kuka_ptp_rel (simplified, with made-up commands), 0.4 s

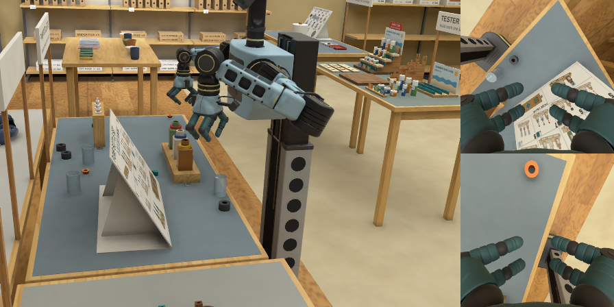R joints 93 131 -103 126 -98 83 -19, 210 -511 94, 0 0 -100, -96 -26 0, 34, tips 19 -25 110, 19 25 110, -19 25 110, -19 -25 109. L joints 123 104 -98 129 -81 114 75, 298 407 250, 0 0 -100, 68 74 0, 34, tips 19 25 109, 19 -25 110, -19 -25 110, -19 25 110. Torso joints 683. Base. Camera 593 1729 728, -25 -90 -35, -97 25 5

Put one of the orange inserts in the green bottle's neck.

R: PTP_REL {A1 0.09, A2 -0.57, A3 -0.47, A4 -1.31, A5 0.19, A6 -0.37, A7 -0.72}
R: GRIP(34.6)
L: PTP_REL {A1 0.06, A2 -0.93, A3 0.02, A4 0.39, A5 0.46, A6 -0.03, A7 1.30}
SET_base({forward 10.5, left -26.0, turn_left -0.05})
